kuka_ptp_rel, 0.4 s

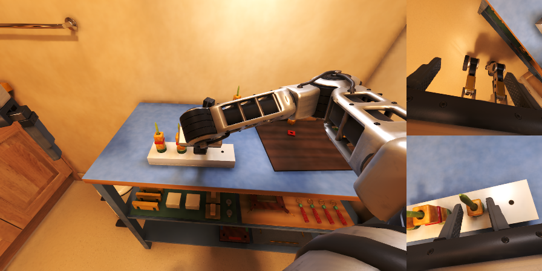R joints 83 44 -95 124 -135 97 109, 453 -200 898, 53 -30 -79, -49 -87 0, 41. L joints 109 45 -87 108 -71 101 -115, 397 169 1053, 0 0 -100, 0 -100 0, 110. Torso joints 370. Camera 116 -38 1251, 68 -34 -65, -44 -90 0

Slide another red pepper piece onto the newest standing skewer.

R: PTP_REL {A1 8.76, A2 3.70, A3 2.96, A4 9.27, A5 12.37, A6 6.36, A7 3.57}
L: PTP_REL {A1 0.15, A2 -0.22, A3 0.06, A4 -0.19, A5 0.14, A6 0.17, A7 0.07}
SET_torso({t1 -1.3})
